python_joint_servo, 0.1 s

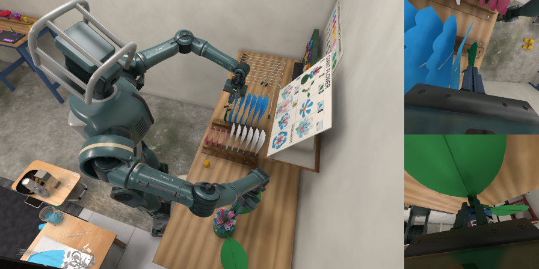R joints 80 27 -117 59 -82 94 -4, 461 -308 884, -48 -32 -82, 57 -82 -1, 16. L joints 97 30 -113 69 -75 85 -80, 538 235 1009, -17 8 -98, -89 41 19, 1. Torso joints 489. Base. Camera 317 -601 1877, 4 59 -81, 99 -11 -3
right.servo_j([1.404, 0.476, -2.048, 1.023, -1.434, 1.636, -0.072])
right.gripper.move(0.016)
left.servo_j([1.696, 0.532, -1.975, 1.206, -1.313, 1.482, -1.388])
left.gripper.move(0.001)
torso.move(0.489)
base.move(0.000, 0.000, 0.000)

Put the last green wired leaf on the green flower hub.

right.servo_j([1.443, 0.465, -2.041, 1.071, -1.439, 1.660, -0.051])
left.servo_j([1.736, 0.569, -1.963, 1.265, -1.310, 1.494, -1.359])
left.gripper.move(0.000)
